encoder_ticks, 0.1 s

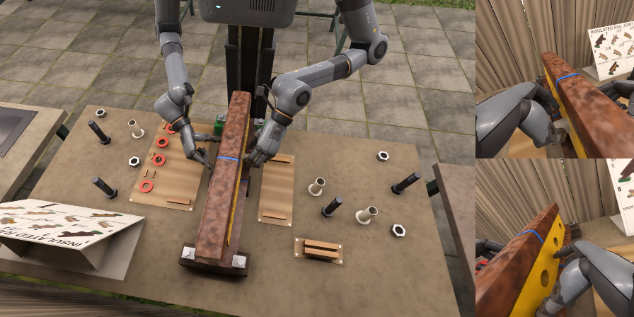R joints -19 20 -24 117 46 -37 35, 435 -49 113, 0 87 -50, 99 -6 -11, 67, tips 17 -10 123, 29 103 125, 6 44 75, -13 40 67. L joints -4 42 -44 128 5 -52 70, 436 66 152, 1 -46 -89, -100 -1 -1, 38, tips 17 -19 124, 26 -74 125, 6 -74 125, -13 -40 67. Torso joints 772. Base. Camera 840 87 795, -51 -8 -86, -15 99 0
1831,2277,1775,3382,2576,1628,2448,67,17,-10,123,29,103,125,6,44,75,-13,40,67,2003,2529,1550,3507,2110,1456,2847,38,17,-19,124,26,-74,125,6,-74,125,-13,-40,67,772,0,0,2048

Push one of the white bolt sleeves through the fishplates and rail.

1831,2276,1775,3382,2575,1627,2449,67,16,-11,122,29,104,124,6,44,74,-13,39,68,1993,2536,1561,3508,2119,1473,2849,32,17,-24,124,25,-68,125,6,-69,125,-13,-40,66,772,0,0,2048
